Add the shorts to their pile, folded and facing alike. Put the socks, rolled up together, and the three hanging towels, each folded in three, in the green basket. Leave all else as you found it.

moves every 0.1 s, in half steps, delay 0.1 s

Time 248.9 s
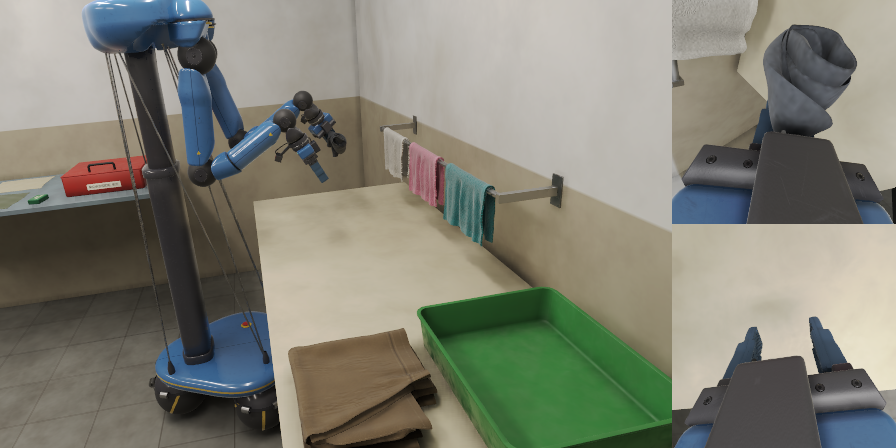C520 R483610660546588509521500402060e385593647 L496600746549582528428557459017e399590747

hold
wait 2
B500499500
B500498500
B500497500
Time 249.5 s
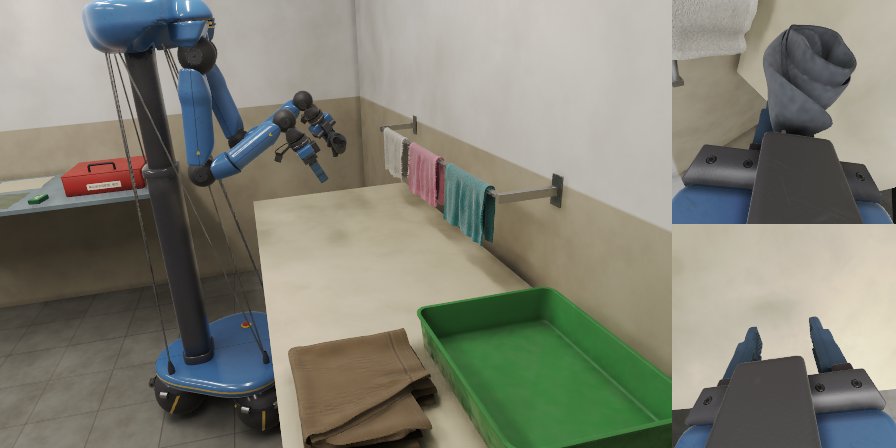C520 R483610660546588509521500402060e385593647 L496600746549582528428557459017e399590747

B500496500
B500495500
B500494500
B500493500
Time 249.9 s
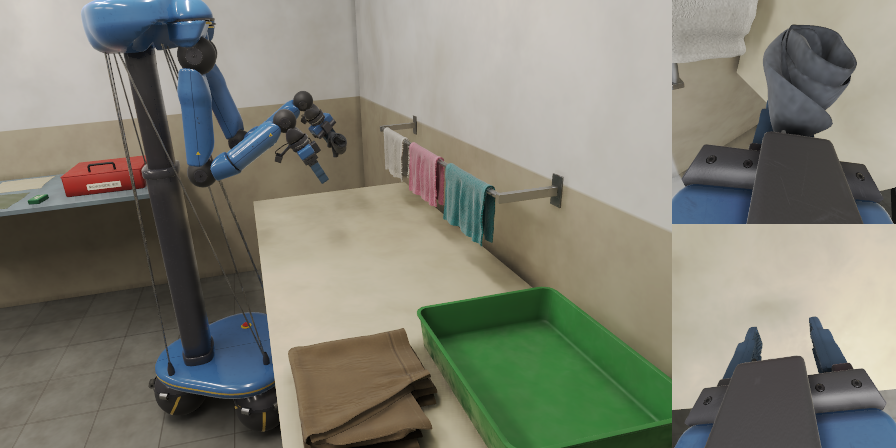C520 R484610658546588509521500402060e386593645 L497600744549582528428557459017e400590744

B499492500
B499492500
B500491500
B500491500
